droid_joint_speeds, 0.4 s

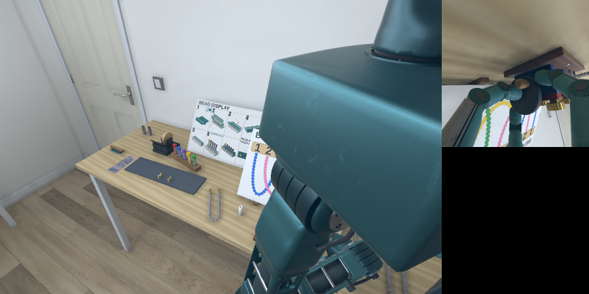R joints 92 -17 124 23 -79 -131, 228 -232 46, 77 7 -63, 35 78 52, 36, tips 0 1 145, 33 19 153, -34 20 152. Torso joints 740. Base. Camera -87 198 738, 79 -27 -56, -34 -94 -3

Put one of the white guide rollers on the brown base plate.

[0.15, 0.11, -0.02, 0.06, -0.14, -0.13, 0.41, 0.000, -0.116, 0.019, 0.021, 0.012, 0.000, -0.021, 0.013, 0.000, 0.000, 0.000, 0.000, 0.002]
